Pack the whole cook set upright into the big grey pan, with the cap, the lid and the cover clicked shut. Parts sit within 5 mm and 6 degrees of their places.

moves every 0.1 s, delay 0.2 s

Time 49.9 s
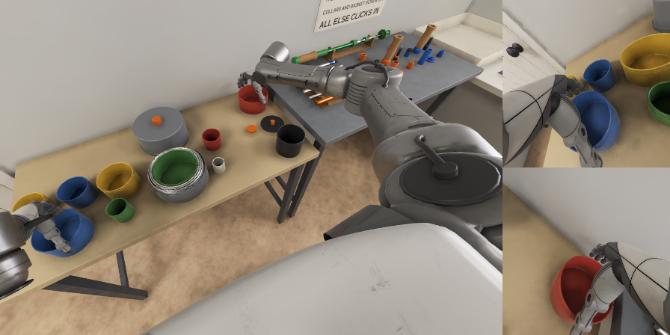C555 R504639442500600500441500580104t506471624i525630623m506630623r488631620e573572354 L372639297500600500573500431104t507523626i525375627m506374627r489374623e350560204

Rt501511504i500490507m500489507r500489507 Lt501490505i500510506m500510506r500510507
Rt501510505i500489507m500489507r500489507 Lt501490505i500511505m500511505r500511506
Rt501506504i500489506m500499500r500495503 Lt500500501i500511503m500507502r500511503
Rt500507502i500497500m500499499r500499500 Lt499502498i500503500m500500499r500504501
Rt500516504i499494501m500498499r500498500 Lt499492502i499503501m500500499
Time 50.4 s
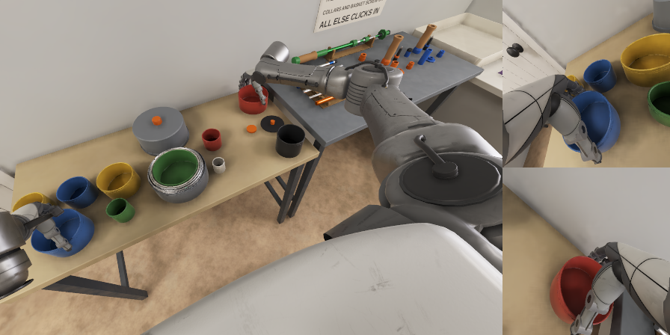C555 R503639443499600500441500580104t507478627i525621631m506621632r488619629e573572354 L371638297500600500573500431104t508516630i525383633m506383633r489384630e350559204

Rt500523506i499490502m500495501 Lt500481504i499504501m500501499r500497500
Rt500519505i499489503m500493501 Lt499483504i499506502m500505500r500501501
Rt499518504m500492501r501496501 Lt500482503i500513505m500510503r500505501
R501496499t499518504 Lt499486502i499516506m500513504
R500491498t499518504e499493502 Lt499487501i499518505r500506501
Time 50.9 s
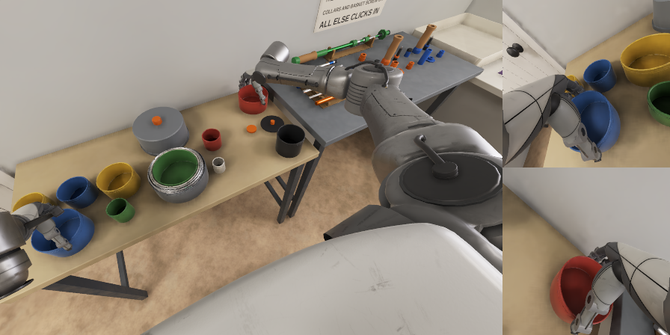C555 R503639443500600500441500580104t508481628i525620630m506622631r488619629e573572354 L372639297500600500573500431104t508513631i525383632m506382632r489385631e350560204

R497484493t499517504 Lt499486501r500504501
R492478486500499500500t499517504 Lt499486502
R486476476500498499500t499517504 Lt499486502i499517505
R479478465500496499500t499517504 Lt499486502
R475481459499494499500t499517504 Lt499485502i499516505
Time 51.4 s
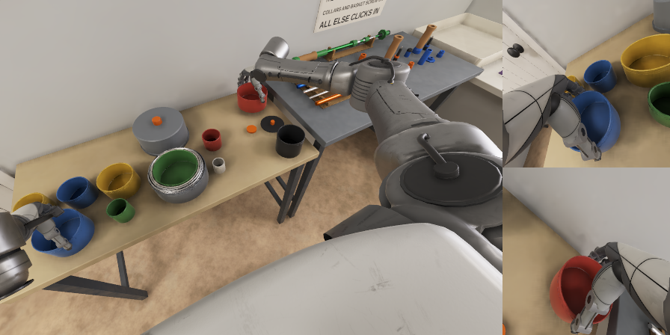C555 R502633440500600500440500580104t508481628i525620630m506622630r489619628e576569354 L371639297500600501573501431104t508513631i525383633m506383634r488386631e350560204

R473482456498492499500t499516504 Lt499485502m500511502r501505501
R473483454498491499500t499516504 Lt498485502
R472485454499490499500t499516504e497493503 Lt498485502m500510501
R472486454498489499500t499516504 Lt498485502
R472486453498489499500t499516504 L501501499499500500500t498485502
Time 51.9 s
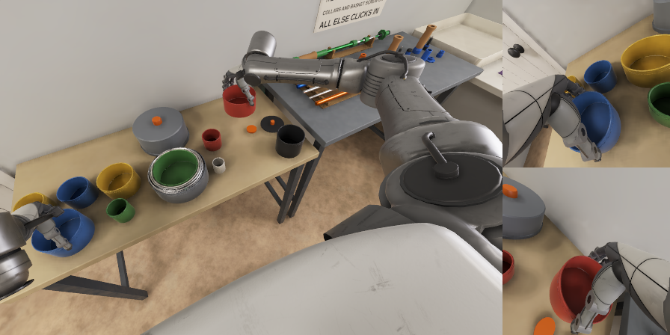C555 R488623418502600499431502573104t508481628i525620630m506622630r489619628e581566354 L371638298500600501573501431104t508514631i525383633m506384634r489387631e350560204

R472487454498489499500t499516504m500492502 Lt498485502
R471488454498489498500t499516504 Lt498485502
R471489453498489498500t499516504 Lt498485502
R471489453498489499500t498516504m500491502 Lt498485502
R472490453498489499500t498516504e478497506 Lt498484502
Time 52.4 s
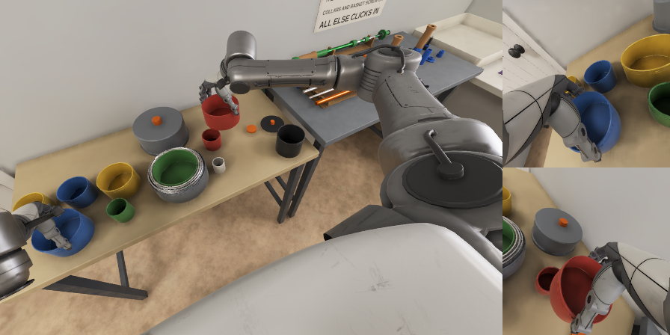C555 R473616393505600498418506557104t508481628i525620630m507622630r489619628e577563356 L371638298499600501573501431104t508514630i525383633m506384634r489387631e350560205

R473491453498489498500t498516504e475497506 Lt498484502r501505501
R472492453499490498500t498516504e472500505 Lt498484502
R472493453499490499500t498516504e470501504 Lt498485502
R472495454498491499500t498516504 Lt498485502
R473496455498492499500t498516504 Lt498484502
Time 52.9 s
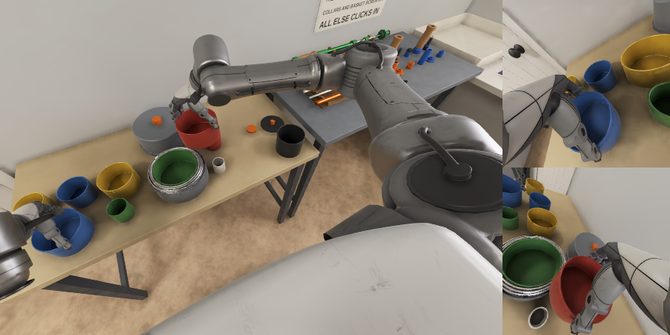C555 R457612368509600497409509540104t508481628i525620630m507621631r489619628e565562359 L371638298499600501573501431104t508514630i525383633m507384634r489387631e350560205

R477499460499494499500t498516504 Lt499484502
R481502468500497500500t498516504 Lt499484502
R488505478t498516504 Lt499484502
R494506487499499501500t498516504 Lt499484502
R498505494t498516504 Lt499484502
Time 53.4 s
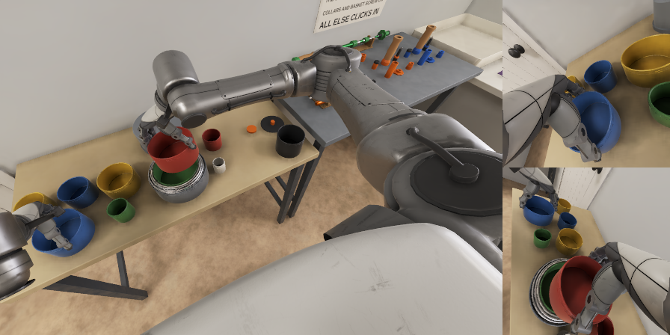C555 R443611346511599497405512528104t508481628i525620630m507621631r489619628e549565359 L372639298499600501573501431104t508514630i526383633m507384634r489388631e350560205

Rt498516504 Lt499484502
Rt498516504 Lt499484502
Rt498516504 Lt499484502
Rt498516504 Lt499484502i498516504
Rt498516504 Lt499484502
R502499500t498516504 Lt499484503m499509501
R502499501t498516504 Lt499484503i498516505
Rt498516504 L501501498t499483503m500508501
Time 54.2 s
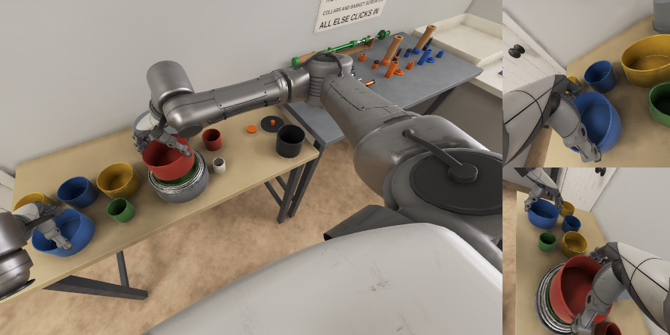C555 R441613342511599496404511527104t508481628i525620630m507621631r489619628e546568359 L372639298499600501573501431104t508514630i525383633m507384634r489388631e350560205

Rt498516504 Lt499482503
R501499499t498516504 Lt499482503i498514504
Rt498516504 Lt499482503
R501502499501500500500t498516504 Lt499483503
R501507500503500499500t498516504 Lt499483503
R501511500503500499500t498515504 Lt499482503
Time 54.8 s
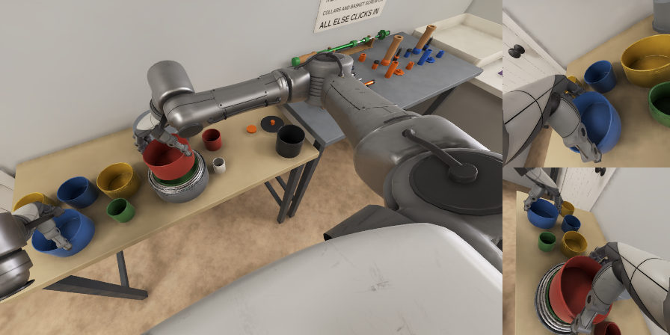C555 R441614343511599496404511527104t508481628i525620630m507621631r489619628e546568359 L372639298499600501573501431104t508515630i525383633m507385634r489388631e350560205

R500509500502500500500t498515504 Lt499482503
R500506500t498516504 Lt499482503
R500504500500500501500t498516504i498491503 Lt499482503
R500504500500500502500t498516504 Lt499482503
R501504499501500504500t498516504 Lt499482503
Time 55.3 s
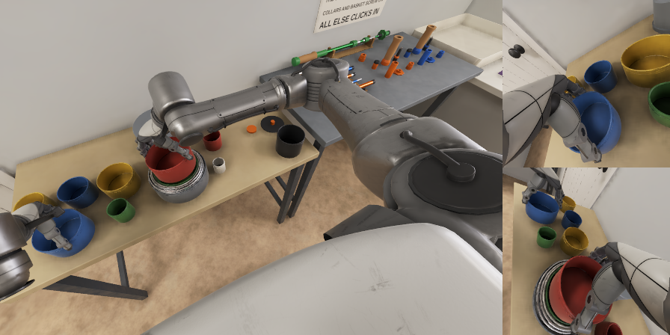C555 R441618343511599500404511527104t508481628i525620630m507621631r489619628e546570358 L372639298499600501573501431104t508515630i525383633m507385634r489388631e350560205

R503505499502500505500t498516504m500491502 Lt499482503
R506507499502500506500t498515504 Lt499482503
R506509499501500506500t498515504 Lt499482503m499507501r501505501
R505514499501500504500t498515504 Lt499482503
R503518499t498516504i499491503e505512496 Lt499482503
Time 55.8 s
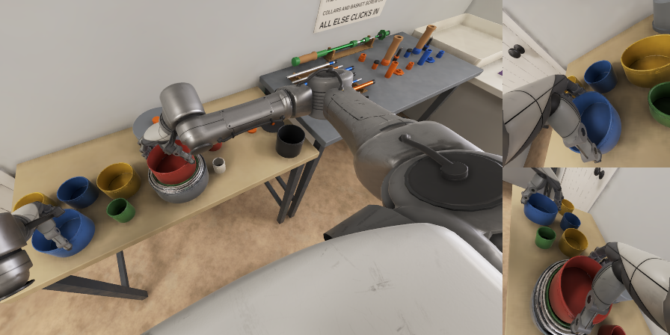C555 R441622343503600502404502527104t508481628i525620630m507621631r489619628e550576356 L372638298499600501573501431104t508515630i525383633m506385634r489388631e350560205

R502519499t498516504e502510496 Lt499482503
R501515499t498515504e501510496 Lt499482503
R501507499t498515504e500505498 Lt499482503
Rt498515504e500501500 Lt499482503
R501500500t498515504 Lt499482503
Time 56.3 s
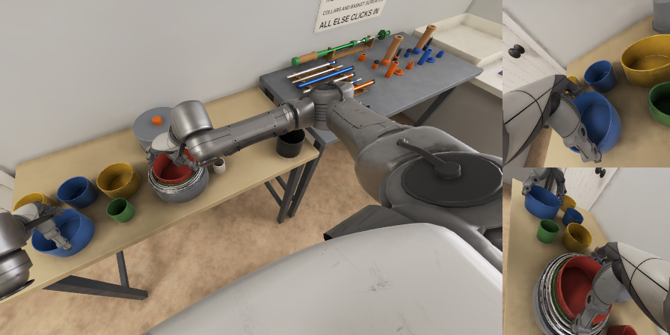C555 R442631343501600503404500527104t508481628i525620630m507621631r489619628e553582354 L372638298499600501573501431104t508515630i525383633m506384634r489388631e350560205

Rt498515504 Lt499482503
Rt499509502i499494502m500494501r500498501 L501499499t499482503
Rt500502500i500499500m500499500r500499500 L501495499t499482503
Rt500499500i500501500m500501500r500501500 L501488500t499482503
Rt500499500r500501499 L503479502t499481503i499514504m500507500e498487504
Rt500499499i500500499m500501499 L509472505t499481503e498485509
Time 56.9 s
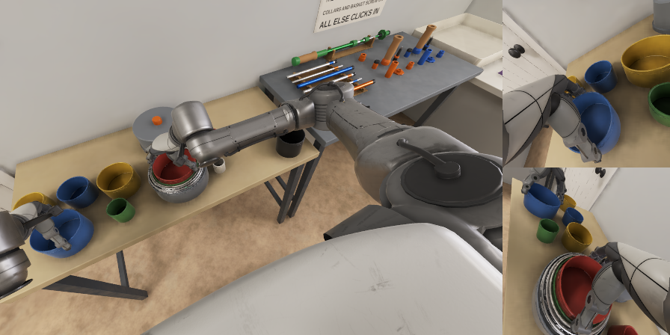C555 R442631343500600503404500527104t508480628i525621630m507622630r488620628e553582354 L372637297500600500573501431104t508515630i525384633m506385634r489388631e350559205

Rt500499499i500500499r500501499 L519467511500503500500t499481503
Rt499495498i500504497m500504497r500504497 L527467517499507500500t499481503i498513504
Rt499493498i500506496m500505496r500508494 L533472521498511500500t499481503
R502496500t500504501i500498501m500499500r500496502 L536477524498515499500t499481503
R502488500t501510504i500494504m500499500r500495503 L536482523498517499500t499481503e501495530
